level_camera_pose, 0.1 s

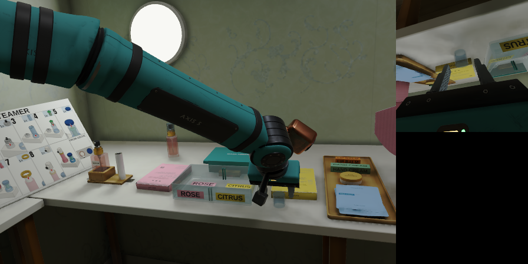R 171 361 736, 21 78 59, -94 0 34, 54. Camera 1168, -2 25 97, 100 9 0
R543590434521578559406500534054

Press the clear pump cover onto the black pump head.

R544596437
